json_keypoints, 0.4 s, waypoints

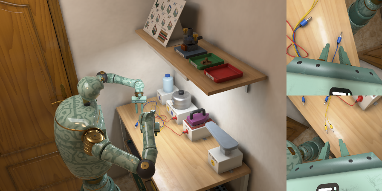R 411 -111 1086, 21 42 -88, 93 -37 5, 30. L 423 329 961, -16 -42 -89, -93 37 0, 30. Base. Camera 123 -1395 2166, 17 84 -52, 96 -25 -9
{"right": {"points": [386.3, -161.0, 1192.1, 388.3, -101.9, 1084.7, 434.5, -120.1, 1087.1]}, "left": {"points": [442.7, 379.7, 1067.8, 399.6, 338.2, 960.8, 446.5, 319.5, 961.0]}, "base": [0.0, 0.0, 0.000]}

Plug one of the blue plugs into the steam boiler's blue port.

{"right": {"points": [386.3, -161.4, 1192.1, 388.3, -102.3, 1084.7, 434.5, -120.5, 1087.1]}, "left": {"points": [437.6, 388.3, 1060.6, 389.2, 352.4, 953.9, 433.8, 328.8, 953.5]}, "base": [0.1, 0.0, 0.000]}
